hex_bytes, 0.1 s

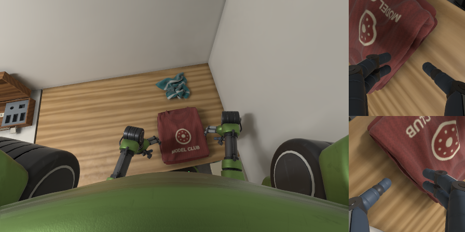R 218 910 244, -43 90 5, -82 -41 40, 52, tips 0 -35 145, 12 34 147, -12 34 147. L -115 911 179, 49 86 16, -62 47 -63, 52, tips 0 35 145, 12 -34 147, -12 -34 146. Base. Head 0 68. Camera 1026, 0 93 38, 100 0 0

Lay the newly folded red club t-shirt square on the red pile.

8197E881A7D784A72F95280080080080080080080080080081980D8208108258C094F800800800800800800800800800800800800800800
